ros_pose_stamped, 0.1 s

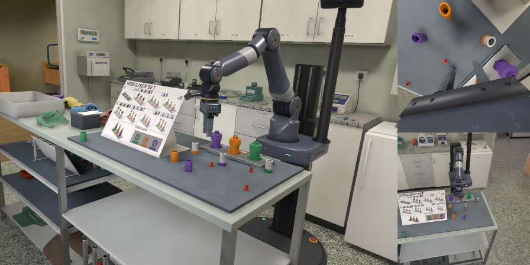R 573 -86 129, -1 0 -100, -59 -81 0, 44. Base. Camera 1493 634 421, -75 -62 -25, -65 76 6
pose: {position: {x: 0.5730, y: -0.0864, z: 0.1286}, orientation: {x: 0.952, y: -0.307, z: -0.003, w: 0.000}}
gripper: {position: 0.0444}
base: {forward: 0.0000, left: 0.0000, turn_left: 0.000}

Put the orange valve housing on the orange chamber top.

pose: {position: {x: 0.6212, y: -0.1076, z: 0.1228}, orientation: {x: 0.949, y: -0.316, z: -0.003, w: 0.001}}
base: {forward: 0.0000, left: 0.0002, turn_left: 0.000}
